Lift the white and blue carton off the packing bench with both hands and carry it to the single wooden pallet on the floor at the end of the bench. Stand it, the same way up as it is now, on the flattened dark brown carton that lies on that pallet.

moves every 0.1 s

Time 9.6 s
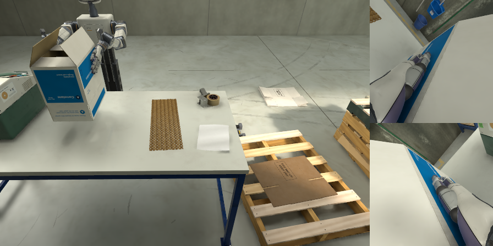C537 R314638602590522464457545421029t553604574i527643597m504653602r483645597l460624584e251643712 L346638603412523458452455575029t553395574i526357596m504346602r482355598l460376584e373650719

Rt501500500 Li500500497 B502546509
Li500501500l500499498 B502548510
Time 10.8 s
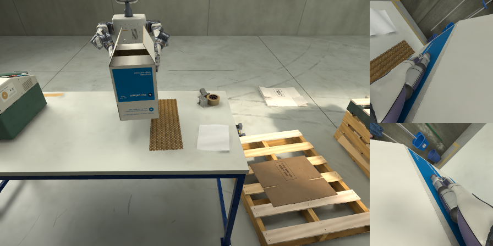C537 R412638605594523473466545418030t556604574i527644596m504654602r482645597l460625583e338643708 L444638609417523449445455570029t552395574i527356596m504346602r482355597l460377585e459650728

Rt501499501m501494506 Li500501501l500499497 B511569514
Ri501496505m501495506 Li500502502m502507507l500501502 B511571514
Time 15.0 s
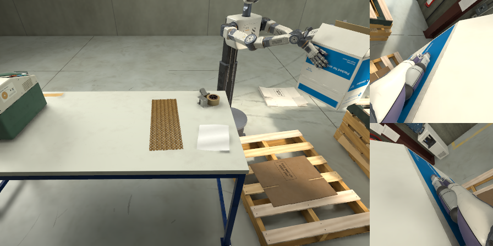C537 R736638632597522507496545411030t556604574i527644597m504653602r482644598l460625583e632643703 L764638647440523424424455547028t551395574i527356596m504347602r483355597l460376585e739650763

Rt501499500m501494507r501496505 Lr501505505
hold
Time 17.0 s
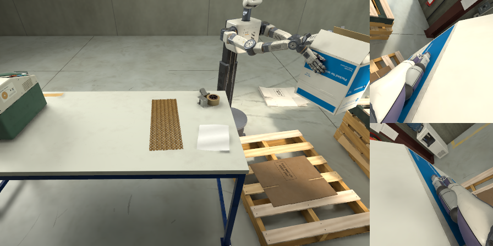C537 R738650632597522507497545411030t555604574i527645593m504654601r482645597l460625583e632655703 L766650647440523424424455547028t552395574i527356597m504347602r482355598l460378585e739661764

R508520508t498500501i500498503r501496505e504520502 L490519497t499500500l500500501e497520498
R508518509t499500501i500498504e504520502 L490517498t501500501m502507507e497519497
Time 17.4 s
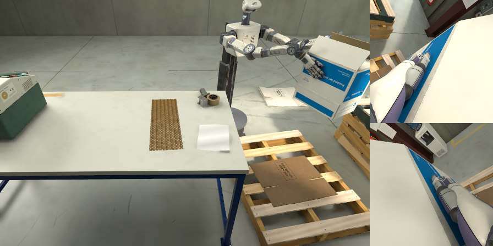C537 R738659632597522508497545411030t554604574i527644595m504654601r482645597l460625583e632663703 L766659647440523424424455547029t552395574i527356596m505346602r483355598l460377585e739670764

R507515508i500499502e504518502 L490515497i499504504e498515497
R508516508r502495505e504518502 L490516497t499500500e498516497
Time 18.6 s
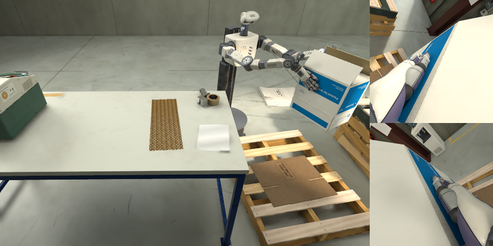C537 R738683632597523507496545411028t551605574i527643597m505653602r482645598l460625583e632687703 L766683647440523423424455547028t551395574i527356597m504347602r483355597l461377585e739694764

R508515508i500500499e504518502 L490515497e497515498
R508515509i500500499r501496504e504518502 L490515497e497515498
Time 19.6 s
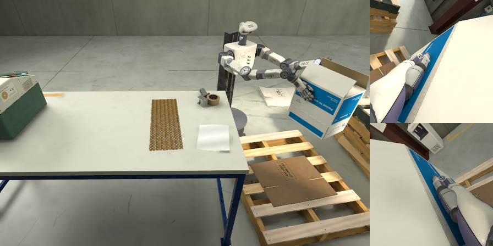C537 R737705632597522508497545411030t551605574i527647591m504654601r482645597l460625583e632709703 L766705647440523424424455547028t551395574i527356597m504347602r482355597l460377585e739716764

R508516508i500498503m501493508e505519502 L490516498e497518498
R508518508i500497506e504520502 L490518498r501505505e497519497
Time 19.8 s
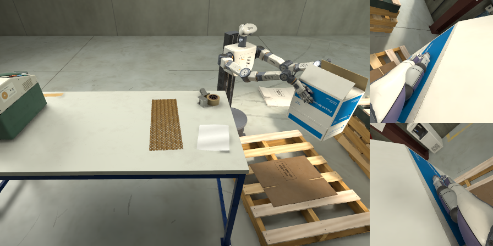C537 R737708632597522508497545411030t551605574i527647591m504654601r482645597l460625583e632713703 L766709647440523424424455547028t551395574i526357596m504347602r482355597l460377585e739720764

R508519508i500496506e504521502 L490519497i500504504m502507508e496519497
R508518507i500498503e504521502 L490518497i500503504e497517498
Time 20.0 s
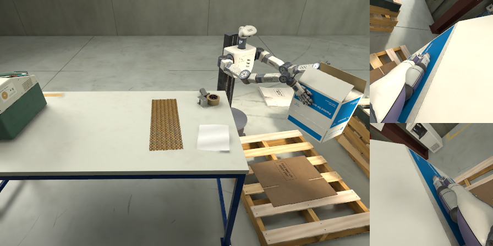C537 R738713632597522508497545411029t551605574i527645595m504654601r482645597l460625583e632718703 L766713647440523423424455547028t551395574i526357596m504347602r482356597l460377585e739725764

R508516508e504518502 L490515497e498514498
R508514509e504516502 L490514498e498514497
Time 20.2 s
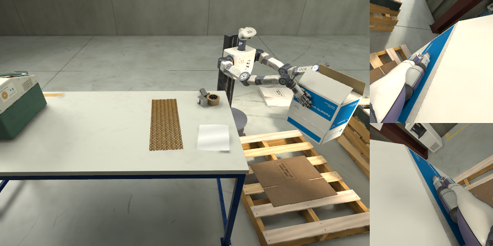C537 R738717632597522508497545411029t551605574i527644596m504654602r482645597l460625583e632722703 L766717647440523424424455547029t551395574i527356596m504346602r482355597l460377585e739728764

R508512508i500499502m502492508e504515502 L490512497i500505506e497512497
R508509508e506514503 L490509497e497511497
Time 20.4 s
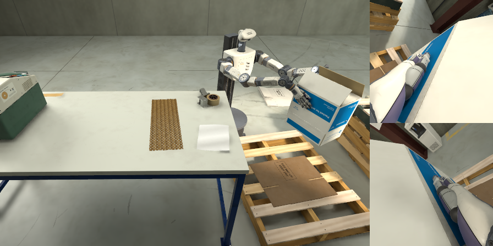C537 R738720632597522508497545411029t551605574i527645596m504654602r482645597l460625583e632725703 L766720647440523424424455547029t551395574i527356596m504346602r482355597l460377585e739732764

R508505508i500498502 L490505497r501505506
R508501508i500497503 Lm502507507
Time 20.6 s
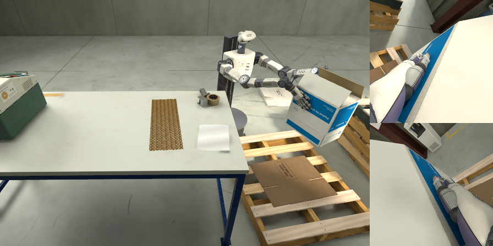C537 R738722632597523508496545411029t551605574i527644596m504654602r482645597l460625583e632727703 L766722647440523423424455547028t551395574i527357597m504346602r482356597l460377585e739734764

Ri500498502
Lr501504505
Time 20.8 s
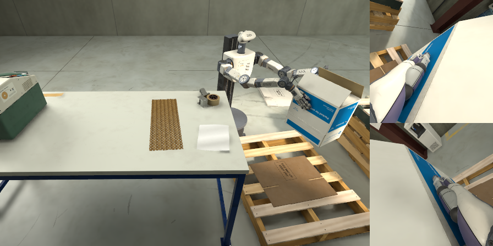C537 R738722632597522507496545411029t551605574i527644596m504653602r482645597l460625583e632727703 L766722647440523423424455547028t551395574i527357597m504347602r483355597l460377585e739734764

hold
hold
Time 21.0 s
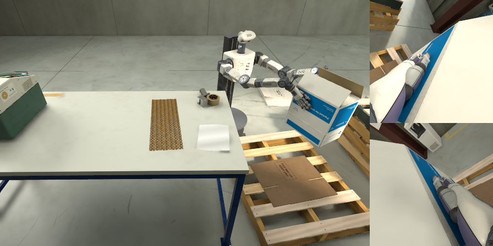C537 R738722632597522507496545411029t551605574i527644596m504653602r482645597l460625583e632727703 L766722647440523423424455547028t551395574i527356597m505347602r483355597l460377585e739734764

L490499497r500504505
R507500509e504503502 L490500497e497500498
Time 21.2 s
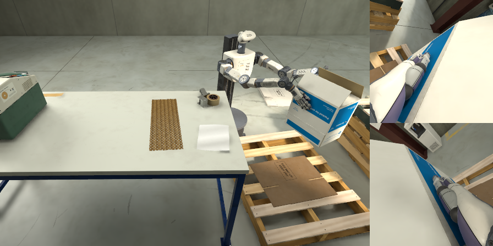C537 R738722632597522507496545411029t551605574i527644596m504653602r482645597l460625583e632727703 L766722647440523423424455547028t551395574i527357597m505347602r483355598l460377585e739734764

R508503508i500498503r502495505e504506502 L490503497i499505505e497503498
R508507508m502492508e504508502 L490507497e498507497
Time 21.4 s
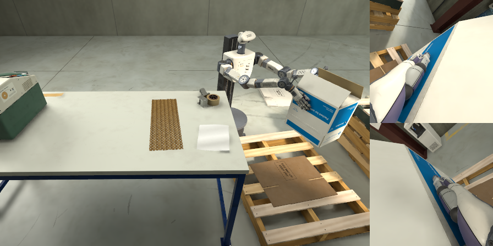C537 R737724632597522507496545411029t551605574i527644596m504653602r482645597l460625583e632728703 L766724647440523423424455547028t551395574i527357597m505347602r483355598l460377585e739735764

R508510508i499498502e504512502 L490510497r500507507e498510497
R508513508e504516502 L490513497m501507508e497513498
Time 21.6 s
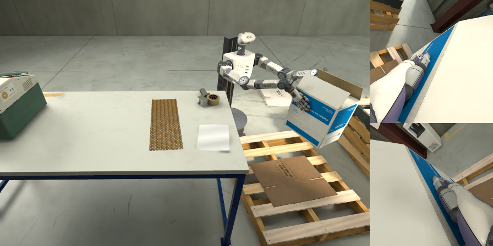C537 R737726632597523507496545411028t551605575i527644597m504653602r482644598l460625583e632731703 L766727647440523423424455547028t551395574i527357597m505347602r482355598l460377585e739737764

R508517508e504519502 L490517497r500506506e497517498
R508521509i500497502r502496505e504522502 L490521497r500504503e497521498
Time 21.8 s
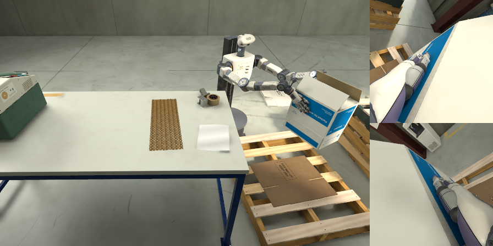C537 R737731632597523507496545411028t551605575i527643597m504653602r482644598l460625583e632735703 L766731647440523423424455547028t551395574i527357597m504347602r482356598l460377585e739741764

R508524509i500498501e503525502 L490524497m501506506r500503503e497523498
R508520508i500499501e504521502 L490520497e497519497
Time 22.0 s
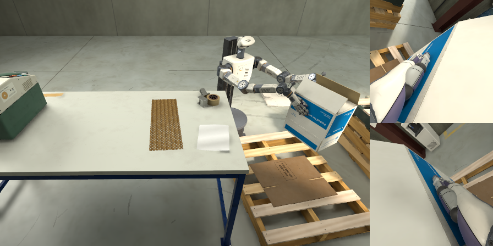C537 R737737632597523507496545411028t551605575i527643597m504653602r482644598l460625583e632740703 L766737647440523423424455547028t551395574i526357597m504346602r482355597l460377585e739747764

R508517508i500499500e504519502 L490517497e497517497
R508517509i500499500e504521502 L490518497m502507507e497518498
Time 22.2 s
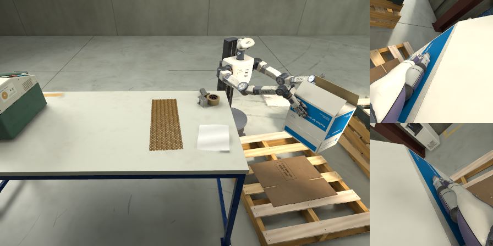C537 R737741632597523507496545411028t551605575i527643597m504653602r482644598l460625583e632744703 L766741647440523423424455547028t551395574i526357597m504346602r482355597l460377585e739751764

R508519509t500500499i500499499m502494507e504522502 L490520497e498519497
R508521508i500500498r502497504e504523502 L490521497e497521498
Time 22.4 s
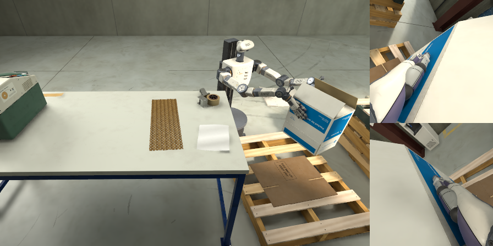C537 R737746632597523507496545411028t551605574i527643597m504653602r483645598l460625583e632749703 L766746647440523423424455547028t551395574i526357597m504347602r482355597l460377585e739756764

R508518508i500501497e504521502 L490519497e497518498
R508514509i500502496m502494506r501496504e504517502 L490515497r501504504e497514497
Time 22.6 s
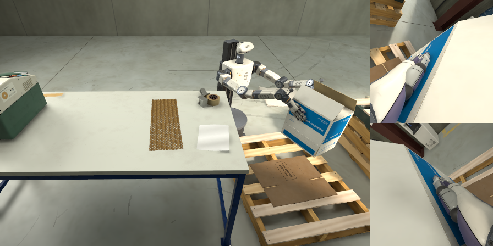C537 R737750632597523507496545411028t550605574i527644597m505653602r483645598l460625583e632754703 L766750647440523423424455547028t551395574i526357597m504346602r482355597l460377585e739760764

R508513509i499501496m502495506r501493507e504516502 L490514498e498515498
R508516509t501500501i499503494r501493506e504518502 L490516498e498517497
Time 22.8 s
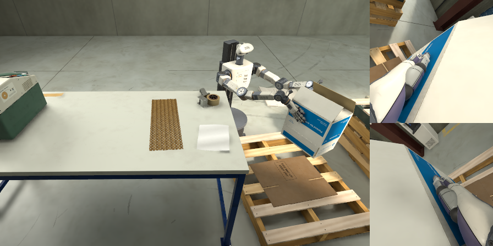C537 R737754632597523507496545411029t550605574i527645595m505654602r483645598l460625583e632757703 L765754648440523423424455547028t551395574i526357597m504347602r482355597l460377585e739764764

R508517508m501493507r501496503e504520502 L491518497e497517497
R508519507t500500501i500499502m501490510e504521502 L490519496i500505505e496518497
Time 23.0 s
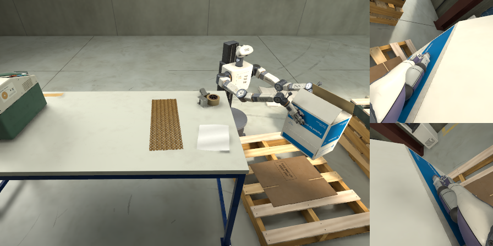C537 R738758632597523508497545411030t552605574i526647591m504654602r483645597l460625583e632761703 L766758647440523424424455547028t551395574i527357597m504347602r482355597l460377585e739768764

R508518508500497498500i500497505m502491509r501496504e505521502 L490518497e497518497
R508519508t500499501i500498504m502493507r501497504e504522502 L490519497m502508508e497519498
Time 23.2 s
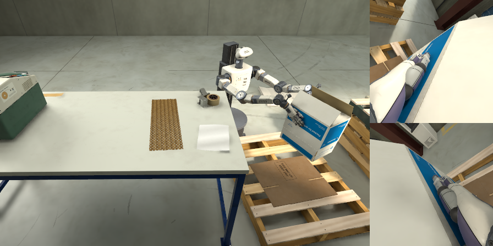C537 R738763632597522507496545411029t552605574i526644595m504654602r483645597l460625583e632766703 L766763647440523423424455547028t551395574i527357597m504346602r482355597l460377585e739773764

R508518508i500499502m502493506e504521502 L490518497i500505506e497518498
R508518508m502494506e504520502 L490518497r500504505e497518498
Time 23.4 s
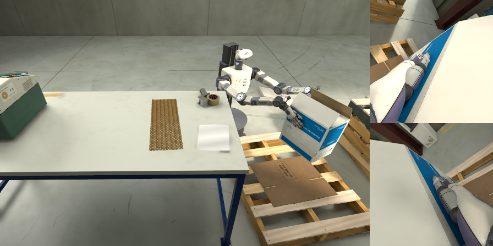C537 R738767632597522507496545411029t551605574i527645595m505654601r483645597l460625583e632771703 L766767647440523423424455547028t551395574i527357597m504347602r482355597l460377585e739777764

R508517508t498500501i500498502m502493507r500496505e504519502 L490517497e497517498
R508515508e504518502 L490515497e497515498
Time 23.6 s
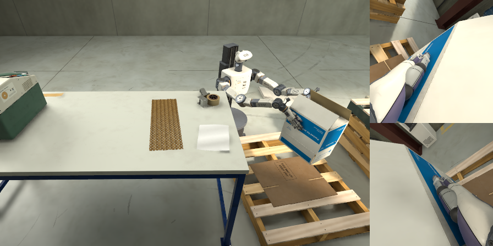C537 R738771632597522507496545411029t551605574i527644596m505654601r483645597l460625583e632775703 L766772647440523424424455547028t551395574i527357597m504347602r482355598l460377585e739782764

R508515508e504518502 L490515497e497515498
R508515508i500498502m501493508e505517502 L490515497e497515498
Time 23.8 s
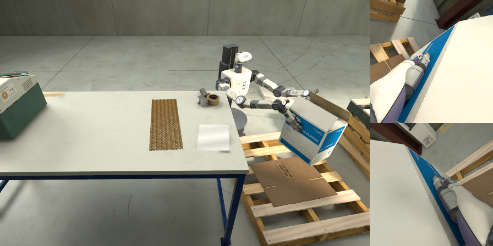C537 R737775632597522507496545411029t550605574i527644596m505654601r483645597l460625583e632779703 L766775647440523423424455547028t551395574i527357597m504347602r482355598l460377585e739785764

R508514508e505516502 L490514497e498514497
R508516508i500498503e504518502 L490515497e497516497
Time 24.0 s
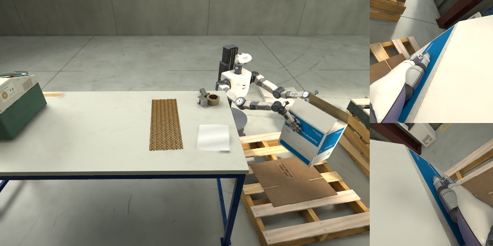C537 R737779632597522507496545411029t550605574i527644596m504654601r483645597l460625583e632782703 L766779647440523423424455547028t551395574i527357597m504347602r482355598l460377585e739789764

R508520508t499500500e504522502 L490519498e497520497
R508519507r500496504e504521502 L490519497m501507508e497518498
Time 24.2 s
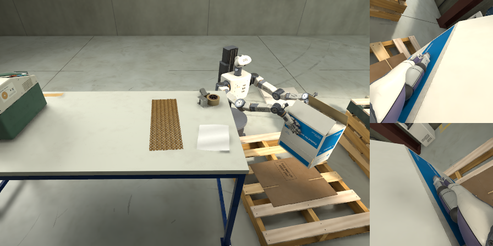C537 R738784632597522507496545411028t550606574i526644596m504654602r483645597l460625583e632787703 L766784647440523423424455547028t551395574i527357597m504347602r482355598l460377585e739794764

R508514508i501498502e504517502 L490514497e497514498
R508512509t499500500m501492507r500496504e504515502 L490512497i500505505e497513498
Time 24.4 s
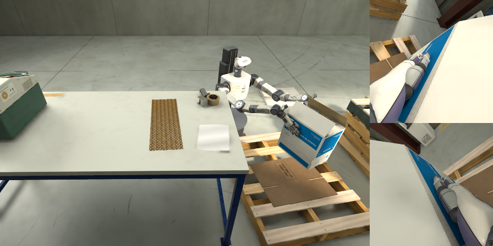C537 R738788632597522507496545411028t549606574i527644596m504653602r483645597l460625583e632792703 L766788647440523423424455547028t551395574i527357597m504346602r482355598l460377585e739799764

R508515508e504517502 L490515497m502507507e497515498
R508514508i500498503e505516502 L490515497t500500499m502506507r501504504e498514497
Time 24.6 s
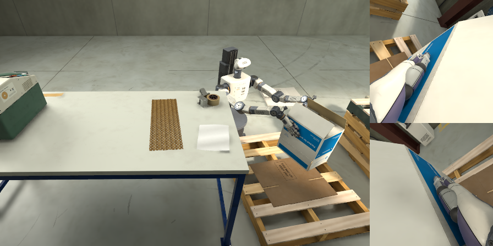C537 R738791632597522507496545411028t548606574i527644596m504653602r483645597l460625583e632794703 L766791647440523423424455547028t551395574i527357597m504347602r482355598l460377585e739801764

R508513508m501493508e504515502 L490514497e498514497
R508515508m501493507e504518502 L490515497m502506506e497516497
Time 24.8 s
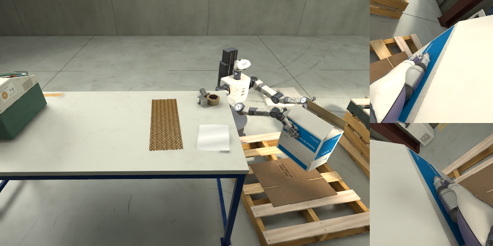C537 R737794632597522507496545411028t548606574i527644596m504653602r483645597l460625583e632797703 L766794647440523424424455547028t550395573i527357597m505346602r483355597l460377585e739804764

R508519508m501493508e505521502 L490519497t503501500m501510510r500504504e497519497
R508517508m501492508r499496504e505519502 L490517497t502501501m501509509e497517497
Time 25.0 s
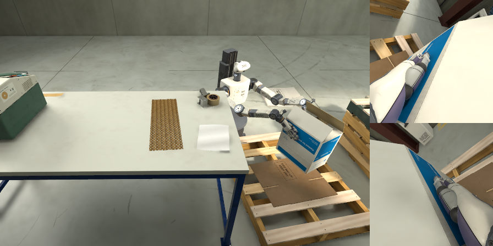C537 R737799632597523507496545411028t548606574i527644597m504653602r482645597l460625583e632802703 L766799647440523424424455547028t551395573i527357597m505347602r483355597l460377585e739809764

R508514508m501492509e504517502 L490514497t503501501m501506506e497514498
R508512508m501492508e504515502 L490512497e497512498
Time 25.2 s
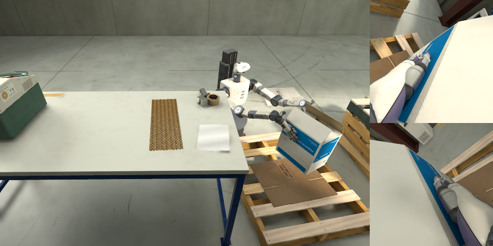C537 R737802632597522507496545411028t548606574i527644597m504653602r482644598l460625583e632806703 L765802647440523423424455547029t552395574i527357597m505346602r483355597l460377585e739812764

R508512508i501498502e504514502 L490512497t501500501e498512497
R508509508r500496505e505513503 L490510497t499500500m501507506e498511496
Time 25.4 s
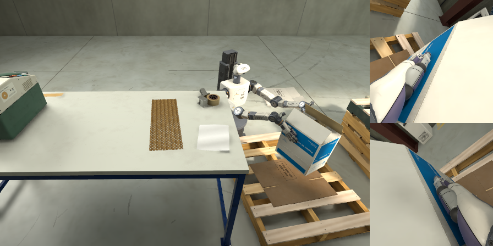C537 R737805632597523507496545411028t548606574i527644597m504653602r482644598l460625583e632809703 L765805647440523423424455547029t553395574i527357597m504346602r482355597l460377585e739815764

R508505508i501498501e506510503 L490506497
Ri501499500m502493508r500496504 Lt498500500
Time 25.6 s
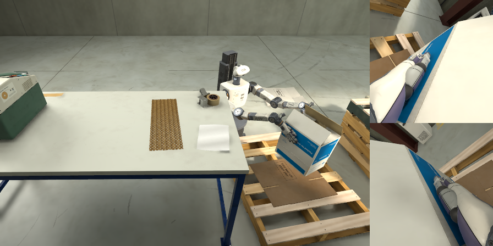C537 R737806632597523507496545411028t548606574i527644596m504653602r482645598l460625583e632811703 L766806647440523423424455547028t551395574i527357597m504347601r482355597l460377585e739818764

Ri501497501 Lm501506506
Ri500497502 Lt501500501m501505506r500504505
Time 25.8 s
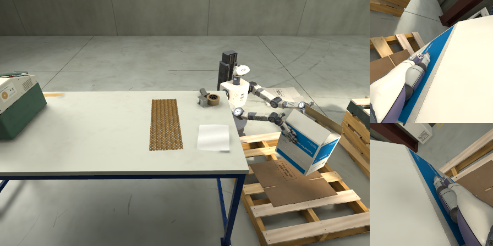C537 R737806632597522507496545411027t548606574i527643596m504653602r482644597l460625583e632811703 L765806647440523423424455547028t551395574i527357597m504347601r482355597l460377585e739818764

L491500497
Rm502494507r500496505 Lt499500500
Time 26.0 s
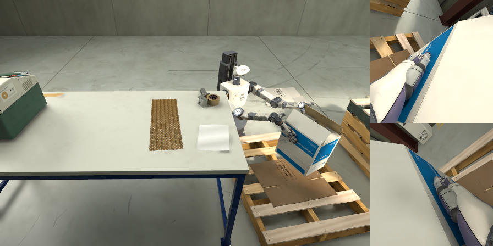C537 R738806632597522507496545411027t548606574i527643596m504654602r482645597l460625583e632811703 L766806647440523424424455547029t553395574i526356597m504346601r482355597l460377585e739818764

R508499508 Lt499500500m502508508
R505504506m502494506 L487504495m502507508
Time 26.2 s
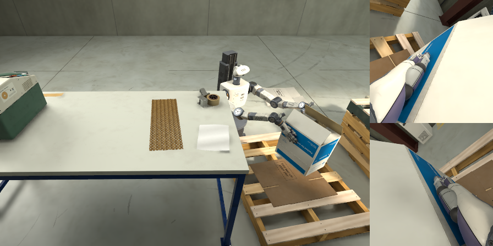C537 R737806632597522507496545411027t548606574i527643596m504654602r482645598l460625583e632811703 L766806647440522423424455547028t551395574i527357597m504347601r482355597l460377585e739818764

R501511502t501500501i499498503m502493507 L483511491t498499500
R497520499500496498500m501494506 L480520488
